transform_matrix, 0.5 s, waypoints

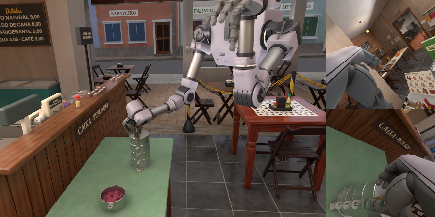R 425 -420 1032, -31 -1 -95, 5 -100 0, 31, tips 15 23 124, 22 69 125, 5 70 125, -11 40 66, -27 38 60. L 566 291 1588, 57 5 -82, -82 -2 -57, 96, tips 15 12 123, 26 -105 124, 5 -106 125, -16 -106 122, -40 -102 103. Base. Camera 1082 676 1601, -60 -74 -31, -77 64 -3
right matrix: 0.950 0.046 -0.309 0.425 0.044 -0.999 -0.014 -0.420 -0.309 0.000 -0.951 1.032; gripper: 0.031; thumb: 0.015 0.023 0.124; index: 0.022 0.069 0.125; middle: 0.005 0.070 0.125; ring: -0.011 0.040 0.066; little: -0.027 0.038 0.060
left matrix: 0.039 -0.823 0.566 0.566 -0.999 -0.016 0.046 0.291 -0.029 -0.567 -0.823 1.588; gripper: 0.096; thumb: 0.015 0.012 0.123; index: 0.026 -0.105 0.124; middle: 0.005 -0.106 0.125; ring: -0.016 -0.106 0.122; little: -0.040 -0.102 0.103
base: 0.000 0.000 0.000

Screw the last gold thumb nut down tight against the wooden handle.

right matrix: 0.949 0.046 -0.311 0.425 0.044 -0.999 -0.014 -0.420 -0.311 -0.001 -0.950 1.054; gripper: 0.032; thumb: 0.015 0.022 0.124; index: 0.023 0.071 0.125; middle: 0.005 0.072 0.125; ring: -0.012 0.040 0.066
left matrix: 0.039 -0.824 0.565 0.566 -0.999 -0.016 0.047 0.291 -0.030 -0.567 -0.824 1.588
